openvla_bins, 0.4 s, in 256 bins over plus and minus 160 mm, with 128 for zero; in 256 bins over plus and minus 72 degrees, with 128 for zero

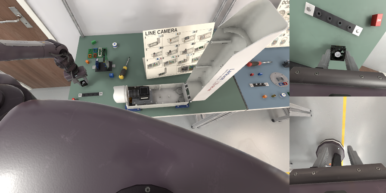R 526 395 419, 0 41 91, 18 90 -40, 50. L -398 -92 810, 0 41 91, -93 34 -15, 37. Base. Head 20 66. Camera 1598, 0 -41 -91

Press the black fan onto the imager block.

128 128 128 128 128 128 117 145 101 58 128 134 141 64 128 128 128 128 128
